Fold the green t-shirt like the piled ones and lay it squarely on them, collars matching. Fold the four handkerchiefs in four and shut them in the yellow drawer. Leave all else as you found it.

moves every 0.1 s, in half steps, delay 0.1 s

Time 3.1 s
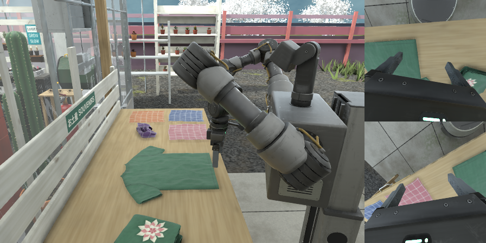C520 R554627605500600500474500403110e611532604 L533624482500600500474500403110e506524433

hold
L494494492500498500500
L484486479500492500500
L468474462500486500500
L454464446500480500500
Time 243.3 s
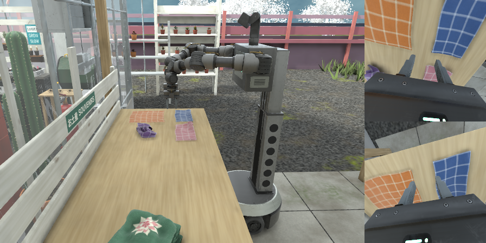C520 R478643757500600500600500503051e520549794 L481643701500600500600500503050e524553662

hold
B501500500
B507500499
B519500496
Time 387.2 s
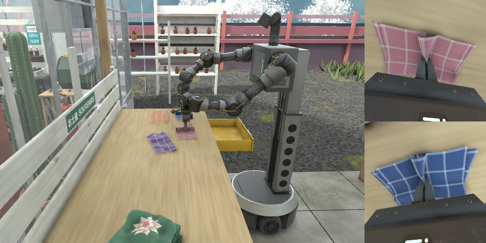C520 R503666735501600500497500600002e547564764 L505666651500600500497500600003e579620641

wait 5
R500494500 L501494502
R500488500 L503486501
R500478500 L502476499
R502472499501500502500 L502472499
R502468499 L501468502
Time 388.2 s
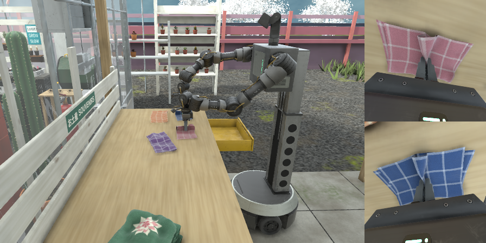C520 R503663735501600500497500600002e547561766 L505663651500600500497500600003e579619642

R502468499 L501468502
R502468499 L500468500500498500500
R500470500 L500470500
R500474500 L500474500
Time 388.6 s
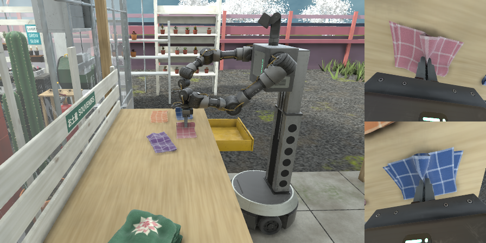C520 R503656735500600500497500600002e547556768 L505656652500600500496500600003e578618645

R502482499 L500482500
R500490500 L500490500
hold
L500500500
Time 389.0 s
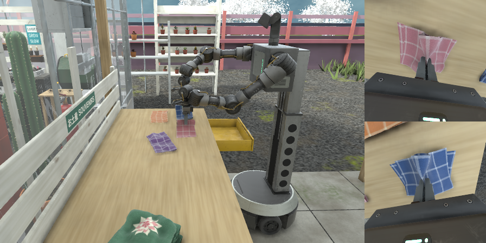C520 R503653735500600500497500600002e547555768 L505653652500600500496500600003e577617645

hold
hold
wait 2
R500490500e500486500 L500490500e500492500
R500474500e500470500 L500474500e500474500
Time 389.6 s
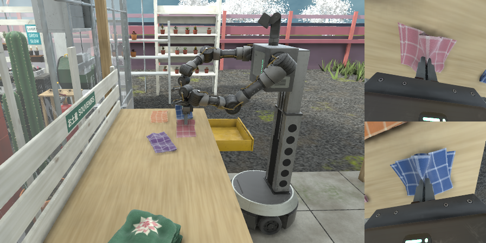C520 R503653735500600500497500600002e547554768 L505653652500600500496500600003e577617645

R499456498e501456502 L500456500e500458500
R502446499e501450502 L503446501e499452503
R502446499500502500500e500450504 L502446499e499454503
R500452500e499454503 L500452500e498456501
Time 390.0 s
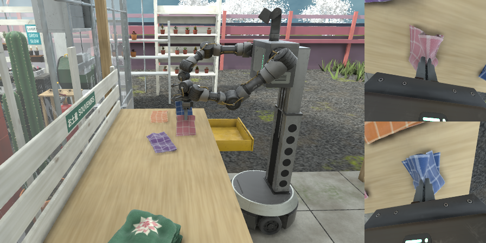C520 R503642735500600500497500600002e547544768 L505642652500600500496500600003e577608646

R500460500500500500500e500460500 L500460500e501458497
R500472500e499468498 L500472500e502462495
Re498482496
hold
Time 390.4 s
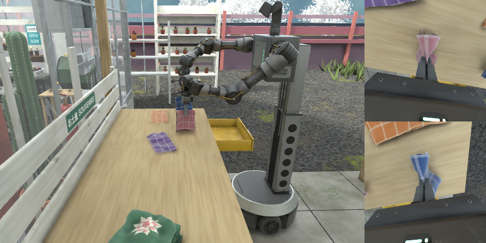C520 R503637735500600500497500600002e547538768 L505636652500600500496500600003e577601645

hold
hold
hold
hold
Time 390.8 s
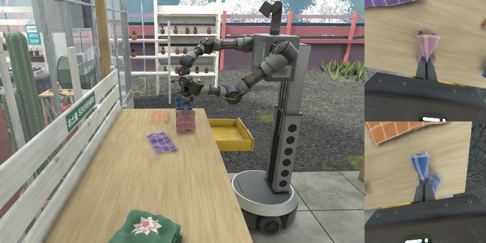C520 R503637735500600500497500600002e547538768 L505637652500600500496500600003e578601645

hold
hold
hold
hold
hold
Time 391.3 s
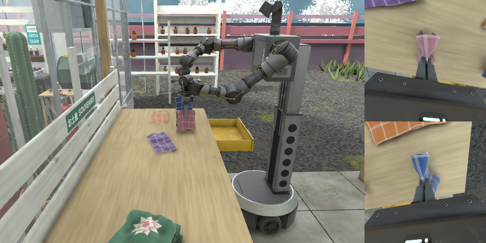C520 R503637735500600500497500600002e547538768 L505637652500600500496500600003e577601645

hold
hold
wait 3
B497500500
B487500500
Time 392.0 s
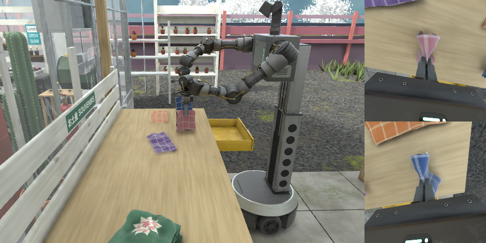C520 R503637735500600500497500600002e547537768 L506637652500600500496500600003e578601645

B473500500
B460500500
B450500500
B442500500
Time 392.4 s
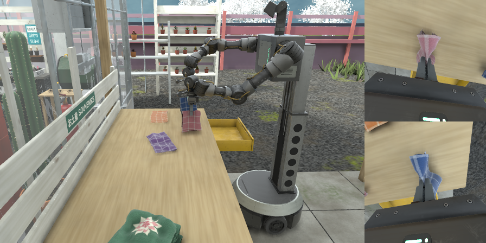C520 R518638735500600500497500600002e563537769 L520637652501600500496500600003e594601646

B439500500
B438500500
B442500500
B450500500
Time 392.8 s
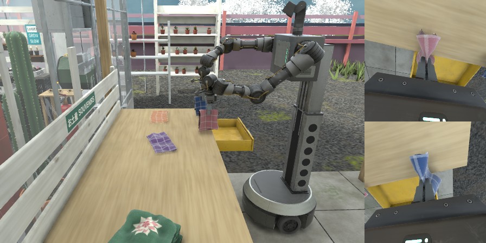C520 R546637736500600500497500600002e589538769 L548636653500600500496500600003e620601647

B461500500
B472500500
B486500500
hold
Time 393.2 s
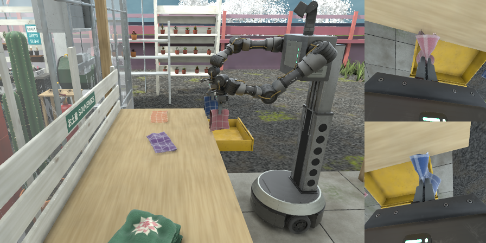C520 R559636737499600500497500600002e602537770 L562636654499600500496500600003e633601647

hold
hold
hold
hold
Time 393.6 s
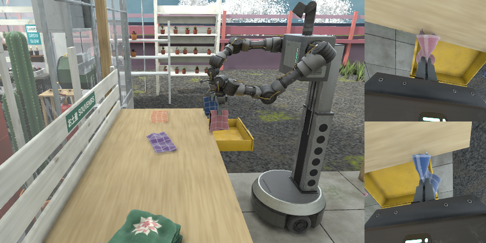C520 R558637737500600500497500600002e601538770 L560637654500600500496500600003e632601647

hold
hold
hold
hold
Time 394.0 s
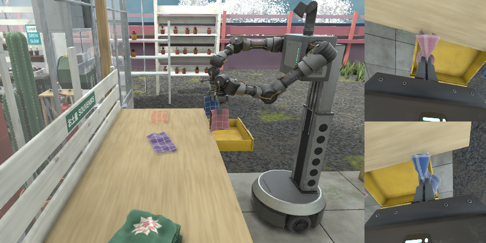C520 R558637737500600500497500600002e601537770 L560637654500600500496500600003e632601647

hold
hold
hold
hold
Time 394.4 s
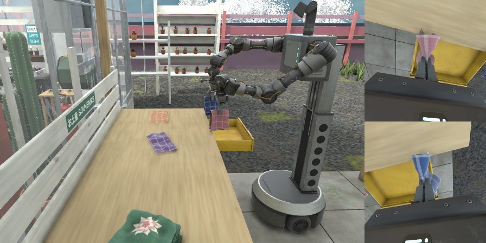C520 R558637737500600500497500600002e601537770 L560636654500600500496500600003e632601647

R504500505 L511502500
R512500512 L523504503
R519498522 L533512514
R520498530 L535520528500502500500
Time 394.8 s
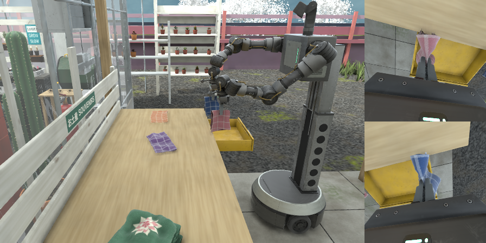C520 R560637739500600500497500600002e602537773 L564638654500600500496500600003e636604649

R518500531 L524528540499502503500
R514500531 L513532544
R511500526 L507532545501500502500
R510502522 L505534546502500504500
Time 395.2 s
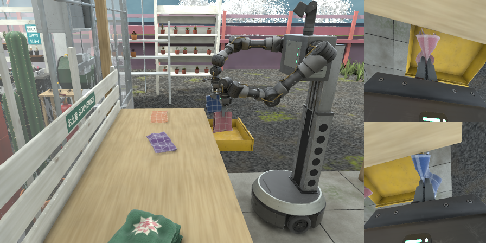C520 R563637745500600500497500600002e603536781 L568644663499600500497500600003e640607652

R509502520 L503532547
R508502518 L503532545500500504500
R506502517 L503532547
R505502515 L503534547
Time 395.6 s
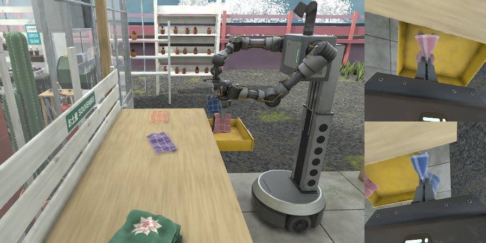C520 R565637749500600500497500600002e604536785 L568651673496600499497500600003e641608652

R506502513 L502532548501500502500
R504502509 L501530546502500504500
R503502507 L500526548
R501502506 L501526550501500502500
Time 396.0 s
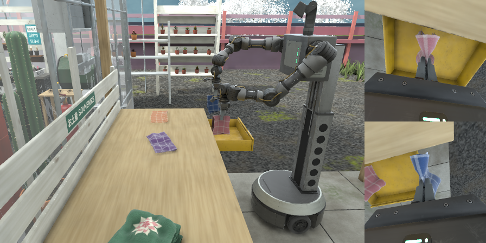C520 R566638751500600500497500600002e604536787 L568657683495600500497500600003e640607653

R501502506 L500524553e494490516
R501502506 L500526553501500502500
R500502504 L497526552
R499500503 L498526545500500504500
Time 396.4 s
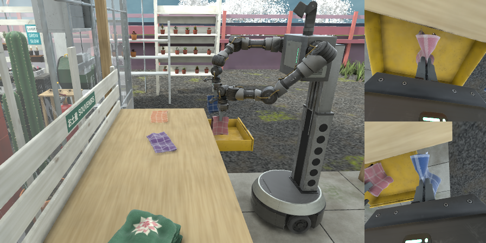C520 R565638753500600500497500600002e605536787 L568663694494600500497500600003e638604657

L497530519502500504500e487488499
R500500500 L498536486505500502500
L497528460507500501500
L502518451509500500500
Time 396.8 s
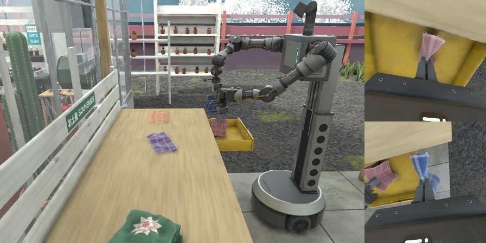C520 R565639753500600500497500600002e605536788 L568669693492600502497497600003e637604654

L502512446510502502500
L503516448512502501500
L501520449514502502500
L498524452517502503500
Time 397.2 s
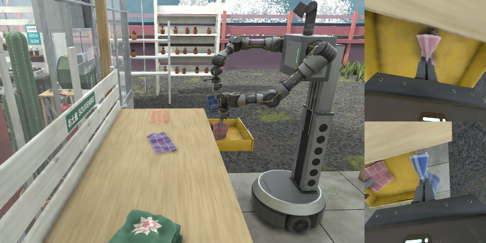C520 R565638753500600500497500600002e605536788 L568673682491599511498489599003e641610647

L497528455519502503500
L494528457521502504500
L492530458521502504500
L490532458523502503500e499500472
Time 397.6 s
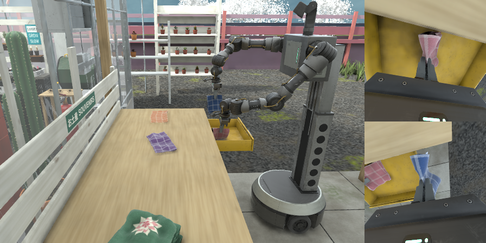C520 R565638753500600500497500600002e605536788 L567679673489596525500475597003e643612640

L487530460523502503500
L487530462521502504500
L487532462521502504500
L487532462521502504500
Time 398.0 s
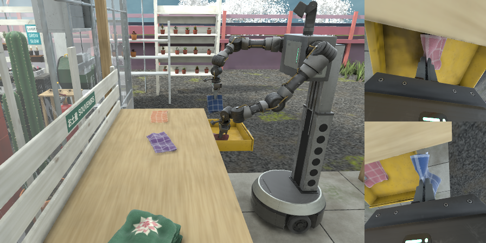C520 R565638753500600500497500600002e605536787 L564685665487591540502460592003e639609633

L490526467520502504500
L492516477514502502500
L497508488
hold
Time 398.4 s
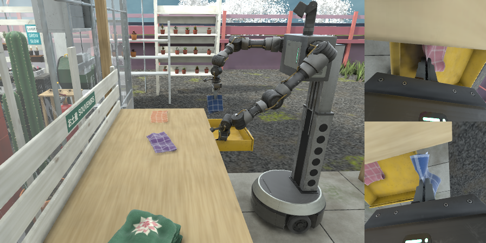C520 R565638753500600500497500600002e605536787 L563689660486586550504450587003e633603627

hold
hold
hold
L500500500501500502500
hold
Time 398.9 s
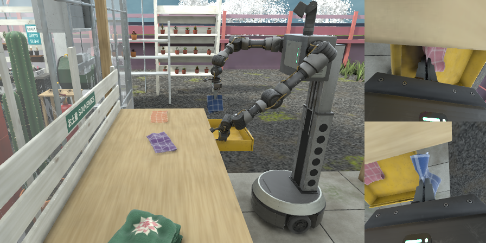C520 R565638753500600500497500600002e605536787 L563689660486586549504451587003e633603627

hold
L500500500500500500516
L500502500
L497502499
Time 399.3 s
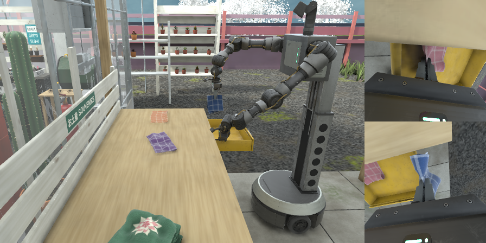C520 R565638753500600500497500600002e605536787 L563690660486586550505451587010e633603627

L497502499
hold
L501496493497500499500
L501490487496500500500
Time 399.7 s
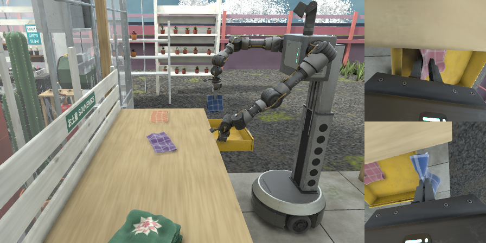C520 R565638753500600500497500600002e605536787 L562690660486586550505451587019e632603627

L501482482491498500500
L501472482488498499500
L502458484485498500500
L501442487482498499500
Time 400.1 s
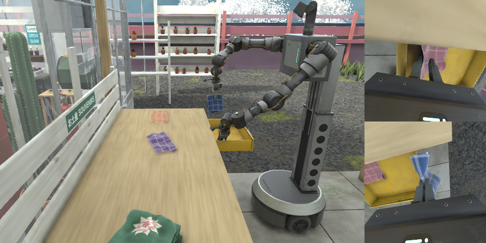C520 R565638753500600500497500600002e605536787 L562685656486589543503457590019e638608627

L502432495479498498500
L501430497478496499500e513512529
L500454500e509508525
L501482502496500500500
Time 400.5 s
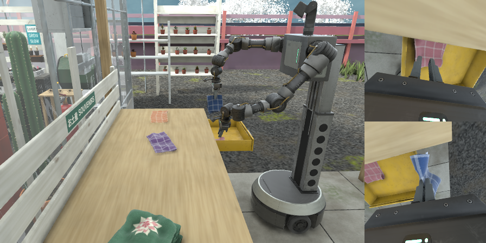C520 R565638753500600500497500600002e605536787 L562672655485594530501470595019e641611631

hold
hold
hold
hold
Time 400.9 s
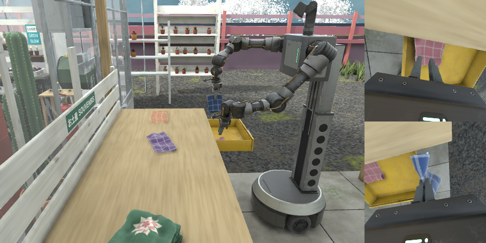C520 R565638753500600500497500600002e605536787 L562671655485595529501471596019e641610631

L501500502
L502500504
hold
L501500502
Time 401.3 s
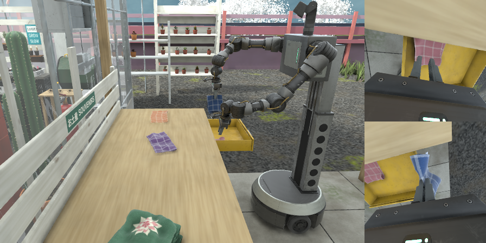C520 R565638753500600500497500600002e605536787 L563671655485595529501471596019e641611632

hold
hold
L500500500
hold
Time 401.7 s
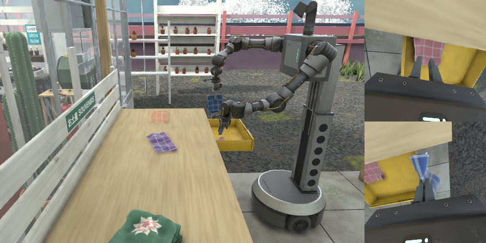C520 R565638753500600500497500600002e605536787 L563671656485595529501471596019e641611632

L500500500e491492484
Le482484469
Le478478460
Le475476459
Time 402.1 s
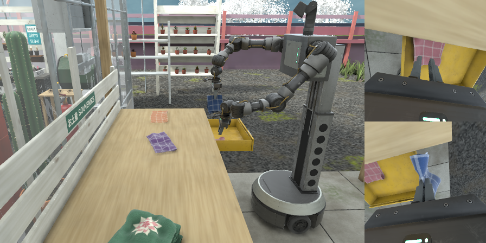C520 R565638753500600500497500600002e605536787 L563671656485595529502471596019e638608627

Le476474460
Le477472462
Le478472466
Le477470469
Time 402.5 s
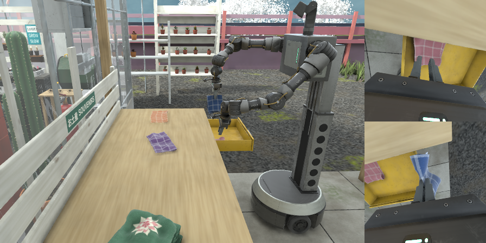C520 R565638753500600500497500600002e605536787 L563671656485595529501471596019e634603619

Le478470470
Le479470472
Le478470475
Le479468477
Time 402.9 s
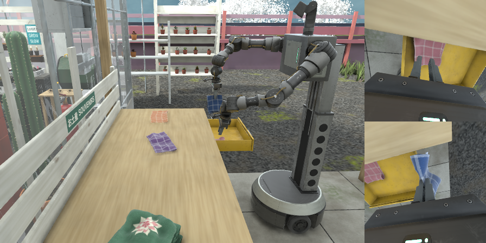C520 R565639753500600500497500600002e605536787 L563671656485595529501471596019e629597613

Le479466479
Le478466481
Le479466483
Le480466485
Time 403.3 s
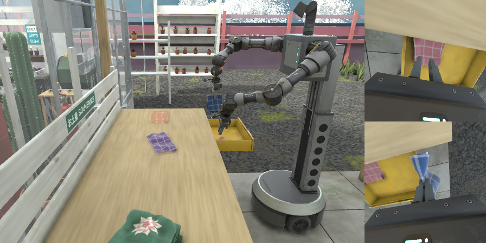C520 R565638753500600500497500600002e605536787 L563671656485595529501471596019e625590609

Le479464487
Le479462487
Le479462492
Le480462494
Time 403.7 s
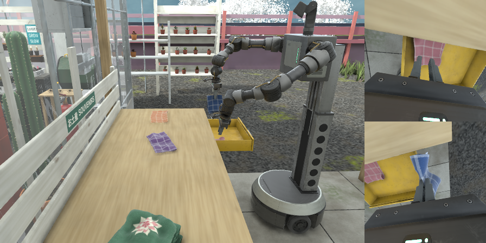C520 R565639753500600500497500600002e605536787 L563671656485595529501471596019e621582606

Le479460496
L500500500e480460500
Le481462502
hold
